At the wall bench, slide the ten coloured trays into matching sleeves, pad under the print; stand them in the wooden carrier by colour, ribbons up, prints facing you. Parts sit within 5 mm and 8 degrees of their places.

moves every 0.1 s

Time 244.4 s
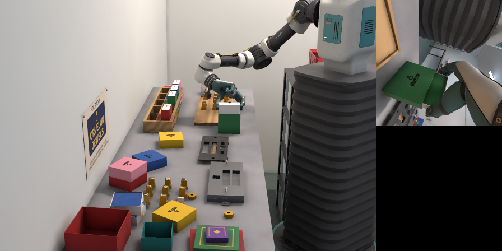C520 R543657745499543410600497498081t515498625i524594626m506594626r490543556l478541551e584621828

Rt500499500i500501500m500501500
Rt500497500i500503500m500503500
Rt500495500i500505500m500505500
Rt500492499i500510499m500512500r500498504l500500503
Rm500509500r500499504l500499503
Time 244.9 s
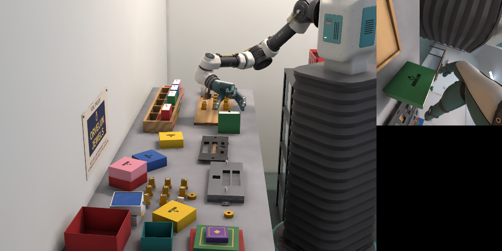C520 R543657745499543410600497498096t515490624i524604625m506604626r490542558l478541552e585621827

Rr500498507l501498506
Rl501499504
Rr500500504l500500503
Rr500500502l500500502
Rr500500502
hold
Rr500500502l501500501
Rr500500501
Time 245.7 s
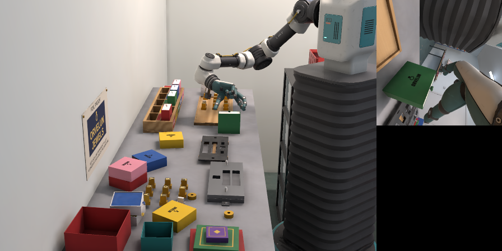C520 R543657745499543410600497498096t515488623i524606624m506606626r490540566l479540559e585621827

hold
R501494499
R501486499
R501479500502501499500t500511501i500488501m500488499
R502477501506502497500
R504481501512504495500t501512501i500488500m500489500
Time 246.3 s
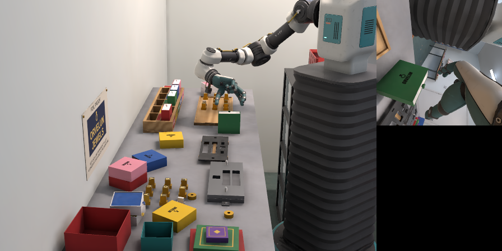C520 R543650745499547412600496496085t514497624i523595626m506597625r490540566l479540559e583617831

R505488500518507492500t501511500i500489500m500488500
R505496499523511490500t500502500i500499500m500499500
R504501498525514489500t500506500i500498500m500497500r500500499
R503503498526517489500t500505500i500496500m500495500r500499500
R502503498525519489500t500504500i500496500m500495500
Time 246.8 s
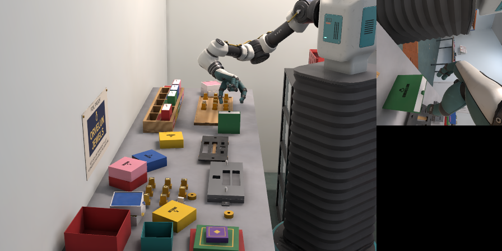C520 R544650746494578437595485472067t515507625i523588626m506589625r490540566l479540559e582616832

R501503498523521490500t500504500i500496500m500495500
R501502497522524491500t500504500m500498500r500501500
R500501497520526492500t500510500i500496500m500496500r500501498l500500498
R500499496518527492500t500502500i500499500m500498500r500501500l500499500
R499498495516528492500t500498500m501500500l500499501
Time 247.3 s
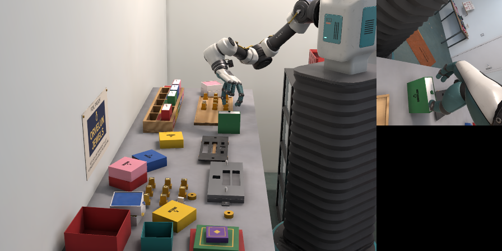C520 R544652747490596475571489430053t515515625i523582626m506582625r490540565l479539558e585622827

R498496494514530492500m500501500r500500501
R498496493511531493500
R499495492509532494500
R499495492507532494500
R498496493504530494500
